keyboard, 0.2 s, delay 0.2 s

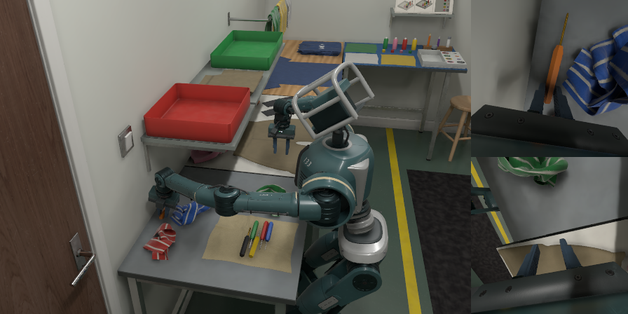R 176 945 1645, 0 100 -1, -97 0 24, 41. L -315 1062 1374, -17 96 23, 94 23 -24, 18. Base. Camera 1095, -1 51 86, 100 3 0

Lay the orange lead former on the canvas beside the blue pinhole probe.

L> x4
